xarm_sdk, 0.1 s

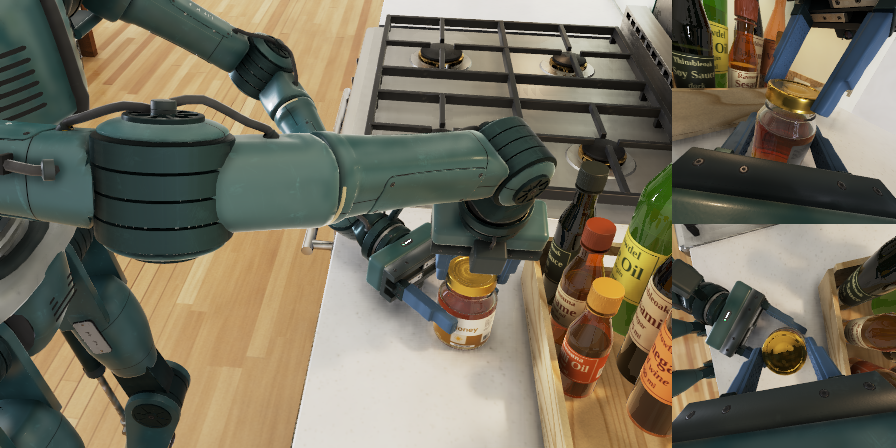R 595 -16 103, -1 35 -94, 100 3 0, 58. L 597 -19 46, 75 -65 -10, -65 -76 0, 67. Camera 506 -569 595, -10 78 -62, 99 13 1
right.set_servo_cartesian([595.2, -16.4, 103.0, 179.9, -20.7, 91.8])
right.set_gripper_position(450)
left.set_servo_cartesian([597.3, -18.6, 46.5, 177.9, -84.5, -38.7])
left.set_gripper_position(519)

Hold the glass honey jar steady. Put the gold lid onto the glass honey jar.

right.set_servo_cartesian([595.3, -16.0, 100.6, 179.8, -20.2, 79.0])
right.set_gripper_position(374)
left.set_servo_cartesian([596.7, -20.3, 46.5, 178.7, -84.5, -39.7])
left.set_gripper_position(443)
